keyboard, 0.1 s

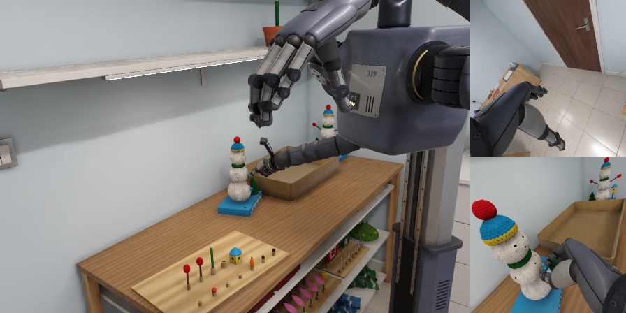R 44 572 1540, -74 62 26, 32 -1 95, 2, tips 15 35 124, 15 60 125, 7 44 67, -10 41 60, -22 40 54. L 79 91 463, 0 100 0, 95 0 32, 96, tips 15 12 123, 21 -106 124, 4 -106 125, -13 -107 122, -28 -104 102. Camera 1489, -1 30 95, 100 5 0

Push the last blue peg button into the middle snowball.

R> a2 f1 x2 ring 0 -1 1
